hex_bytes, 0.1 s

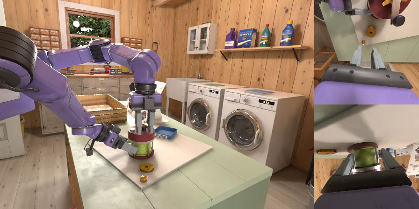R -102 342 681, 70 56 44, -53 0 84, 80. L -33 219 552, 1 100 -1, 93 0 36, 30. Base. Camera 394, 1 23 97, 100 -4 0

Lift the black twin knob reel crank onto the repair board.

8008008008008008003FA9228797A680080073AAF1800800800
